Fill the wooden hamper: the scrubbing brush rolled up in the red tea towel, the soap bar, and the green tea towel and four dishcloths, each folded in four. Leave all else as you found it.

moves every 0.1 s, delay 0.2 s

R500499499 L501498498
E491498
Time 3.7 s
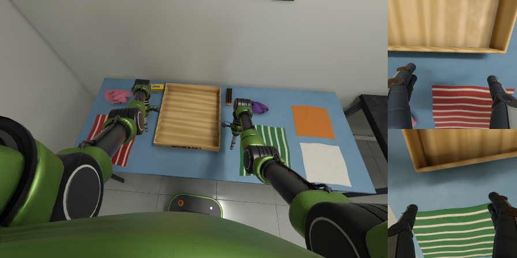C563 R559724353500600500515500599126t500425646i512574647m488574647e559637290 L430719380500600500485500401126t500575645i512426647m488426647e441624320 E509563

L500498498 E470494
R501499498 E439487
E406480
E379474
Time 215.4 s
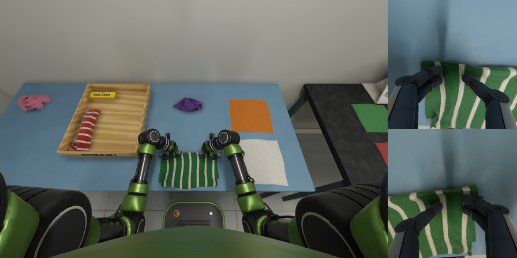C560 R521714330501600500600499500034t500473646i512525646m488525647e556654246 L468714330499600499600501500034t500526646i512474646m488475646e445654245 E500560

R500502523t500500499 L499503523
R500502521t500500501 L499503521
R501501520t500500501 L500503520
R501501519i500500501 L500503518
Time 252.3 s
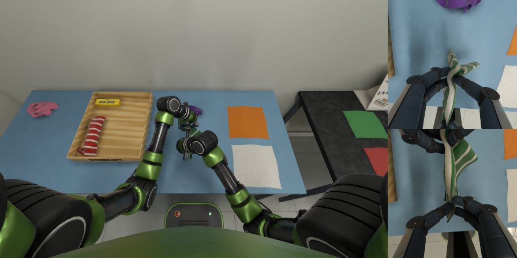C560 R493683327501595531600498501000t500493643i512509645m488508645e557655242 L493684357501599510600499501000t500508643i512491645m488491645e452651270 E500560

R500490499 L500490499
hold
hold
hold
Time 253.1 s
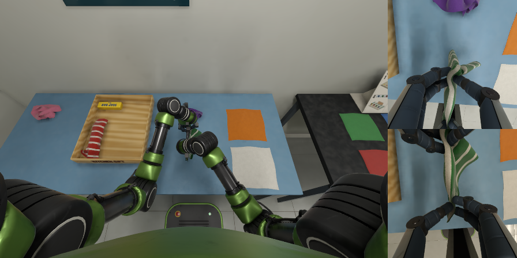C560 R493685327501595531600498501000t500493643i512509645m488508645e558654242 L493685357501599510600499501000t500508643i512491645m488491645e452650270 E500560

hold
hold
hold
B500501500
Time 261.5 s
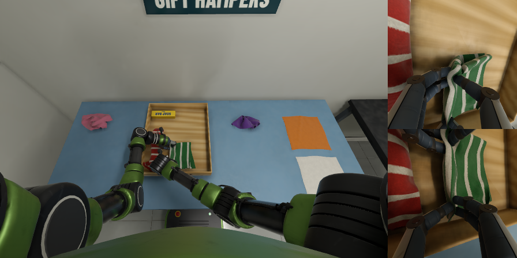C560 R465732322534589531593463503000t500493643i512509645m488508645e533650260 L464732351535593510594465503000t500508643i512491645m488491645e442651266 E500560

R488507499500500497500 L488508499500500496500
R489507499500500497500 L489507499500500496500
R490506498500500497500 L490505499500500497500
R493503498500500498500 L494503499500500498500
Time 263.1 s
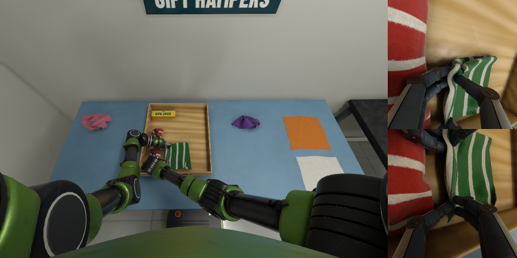C560 R458737321538587531591459503001t500491644i512509646m488510645e521645265 L458736351538592511592461503002t500510644i512490646m488491646e439650271 E500560

R501497499501500503500t500495501m500505501 L502496499500500504500t500504500i500496500
R501497499501500503500t500495500i500505500m500505500 L501496499500500504500t500504500i500495500m500491500
R501497499500500503500t500496500i500505500m500505500 L501496499500500504500t500504500i500496500m500492500
R501497499t500495500i500505500m500505500 L501496499500500503500t500505500i500495500m500496500
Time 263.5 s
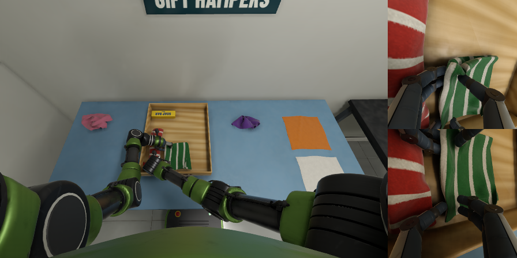C560 R458736321535588532593463503019t500481645i512518646m488517646e523646264 L458736351534593510594465503020t500519645i512483647m488481647e440651269 E500560

R501496499500500503500i500504500m500504500 L501496499500500504500t500504500i500496500m500497500
R501494499500500504500 L501493499500500504500m500499500
R502492499500500506500t500498500i500502500m500502500 L501491499500500505500t500502500i500497500
R503488499500500506500m500502500 L501487500500500505500i500498500
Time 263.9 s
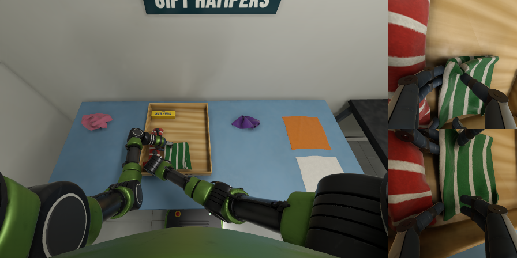C560 R458735321532590531594466503030t500476645i512523646m488523646e525647263 L458735351530595510595470503030t500524645i512477647m488475647e441651268 E500560

R504483499500500507500t500498500i500502500m500502500 L501484499500500506500t500502500i500498500
R505480499500500507500 L500481499500500506500
R505478499500500507500t500498500i500502500m500502500 L499479499500500506500t500502500i500499500m500499500
R505478499500500506500t500499500 L499478500500500505500t500501500i500499500
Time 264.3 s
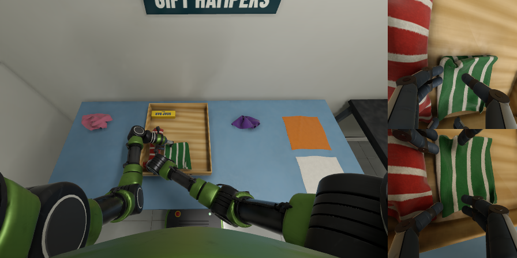C560 R458730321524592531596473503034t500474645i512525646m488525646e531649261 L458730351523597510597476503034t500526645i512475647m488475647e442652265 E500560

R506478499500500506500t500499500i500502500m500502500 L499479499500500505500t500501500i500498500m500498500
R506481499500500506500t500499500m500501500 L499481499500500506500t500501500
R507483499500500506500 L499483499500500505500i500499500
R507486499500500505500 L499486499500500504500
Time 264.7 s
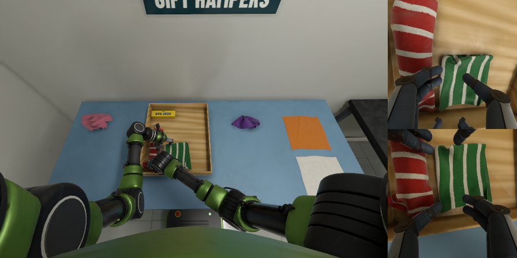C560 R460722321517594531598482503037t500473645i512527646m488527646e537651257 L457722351517598510598483503037t500527646i512474647m488474647e443653261 E500560

R508488500499500503500 L499488499501500503500
R511490500498500502500 L498490498
R513490501498500502500 L497490497500500502500
R516490501498501502500 L497490497
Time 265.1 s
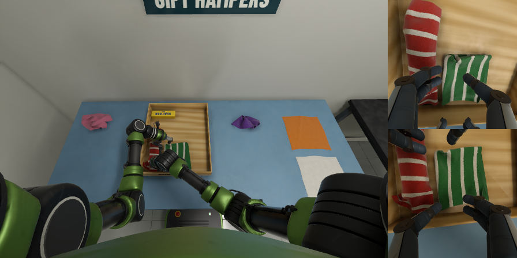C560 R462718321511595530599487503038t500472645i512527646m488527647e542653255 L456718351512599511599488503038t500528646i512473647m488473647e443653260 E500560

R519490501498501501500 L497490496500500502500
R521490501498500501500 L497490495501500502500
R524491502498500501500 L497490494
R526491502497500502500 L497491494501501502500
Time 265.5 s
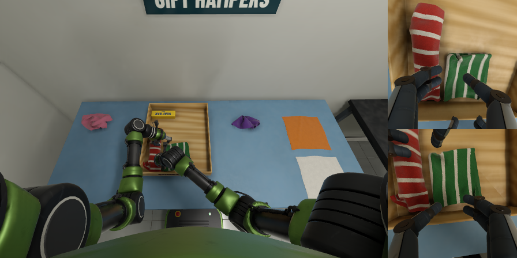C560 R468714322509596527599489503038t500472645i512527646m488527647e546653253 L455714350510599511599490503038t500528646i512473647m488473647e444653258 E500560

R529491502 L496491493
R531492503498501501500 L496492493
R533492503498501501500t500499500m500501500 L496491492500500502500t500501500i500499500m500499500
R535492504498501502500 L496492491
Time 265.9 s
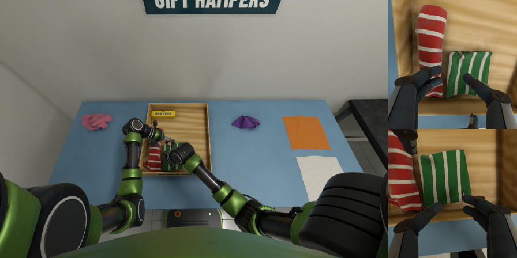C560 R477711323507597524600492503038t500472645i512527646m488527647e551654249 L453711348508599512600492502038t500528646i512473647m488473647e444653256 E500560

R537493503498500501500 L495492491501500502500
R539493504498500501500 L495494491
R541494504498500501500 L495494490501500502500
R543494505498501501500 L494494490
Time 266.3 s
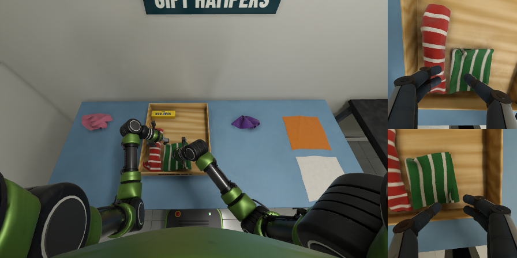C560 R490708325505598522600494503039t500471646i512527646m488528647e556654245 L451708345506599512600494502039t500529646i512472647m488472647e444654253 E500560

R545495505497501501500i500501500 L494494489500500502500
R546495505498500501500 L494495489
R548496505498500501500 L494496488500501502500
R549497505498500501500 L494496488501501502500
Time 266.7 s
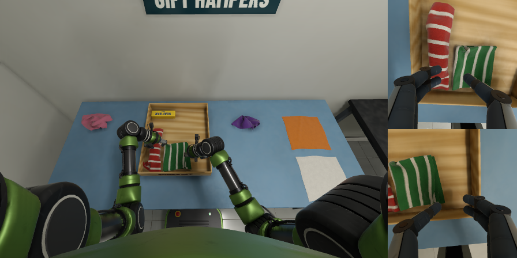C560 R506706327503598518600496502040t500471646i512528646m488528647e558654240 L449706342504599513600496502040t500529646i512472647m488472647e444654250 E500560

R551498505498501501500 L494497488
R553498505498501501500 L493498488501500502500
R551498505498501501500 L494499488
R535499504 L496499491
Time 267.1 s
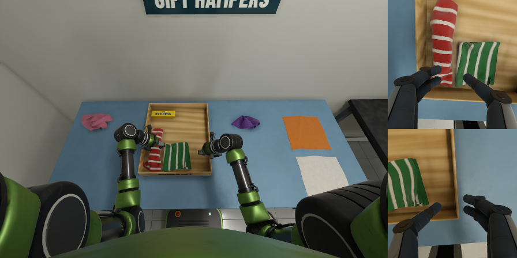C560 R524705329501599516600499502040t500471646i512528646m488528647e558654236 L446705338502599514600498501040t500529646i512472647m488472647e445654246 E500560

hold
hold
R500499499
hold
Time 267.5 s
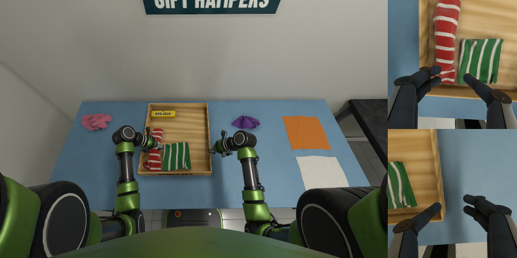C560 R535705330500599515600500501040t500471646i512528646m488528647e556654236 L445705335501599514600499501040t500529646i512472647m488472647e445654243 E500560

hold
hold
B500499500
B500494500
B499488500
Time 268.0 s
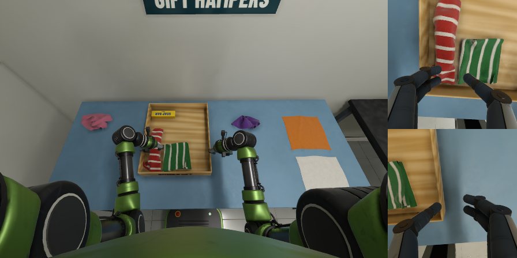C560 R535705330501599514600499501040t500471646i512528646m488528647e556654236 L445705335501599514600499501040t500529646i512472647m488472647e446654243 E500560

B498481501
B498474501
B498468500
B498463500
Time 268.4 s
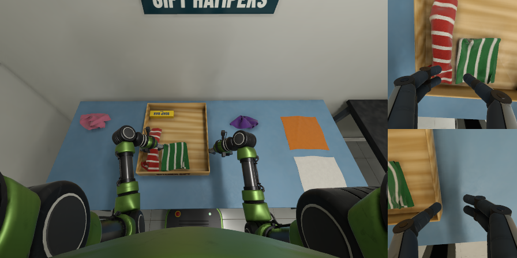C560 R536705330501599514600499501040t500471646i512528646m488528647e558654236 L446705335501599514600498501040t500529646i512472647m488472647e447654243 E500560

B497458501
B497453501
B497448501
B496444501
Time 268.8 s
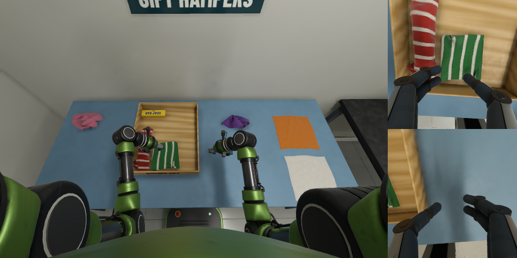C560 R535705330501599514600499501040t500471646i512528646m488528647e556654236 L445705335501599514600499501040t500529646i512472647m488472647e446654243 E500560

B496441501
B496437501
B496434502
B495433502
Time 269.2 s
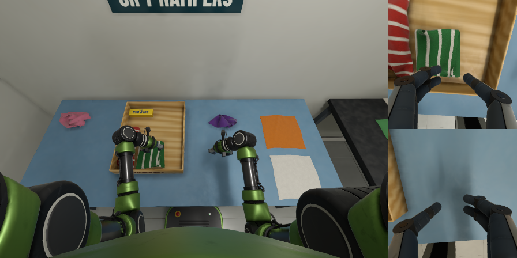C560 R535705330501599514600499501040t500471646i512528646m488528647e557654236 L445705335501599514600499501040t500529646i512472647m488472647e446654243 E500560

B495432501
B495431501
B496431501
B496432501
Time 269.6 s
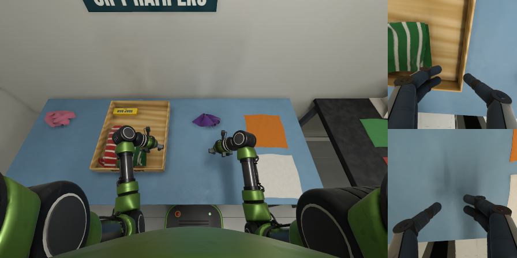C560 R535705330501599514600499501040t500471646i512528646m488528647e556654236 L445705335501599514600499501040t500529646i512472647m488472647e445654243 E500560

B495432501
B495434502
B496437502
B496440501
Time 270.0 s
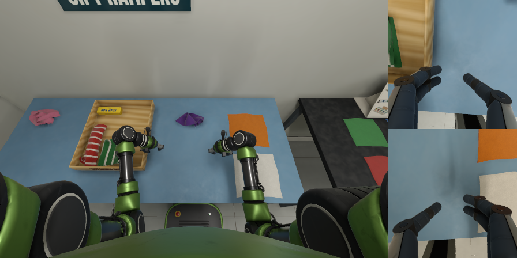C560 R535705330501599514600499501040t500471646i512528646m488528647e556654236 L445705335501599514600499502040t500529646i512472647m488472647e445654243 E500560

B496443501
B496447501
B497451501
B497456501
